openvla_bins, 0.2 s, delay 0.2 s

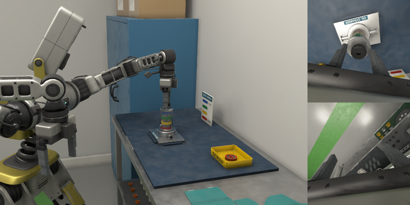R -258 161 906, 0 96 28, 36 -26 90, 110. L 58 5 1464, 0 96 28, 18 -27 95, 54. Base. Camera 1440, 0 -96 -28

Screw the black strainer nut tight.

128 128 128 128 128 128 255 128 127 128 126 47 105 124 128 128 128
